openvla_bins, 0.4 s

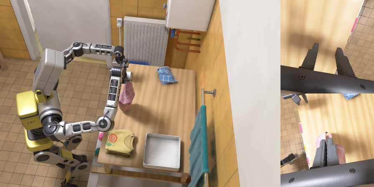R -85 -89 1742, 18 14 97, 98 4 -19, 3. L -132 -157 2100, 7 63 77, -99 -5 12, 36. Base. Camera 2484, 4 -62 -78

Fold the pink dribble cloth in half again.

130 109 102 140 137 124 4 128 128 128 128 128 128 84 128 128 128
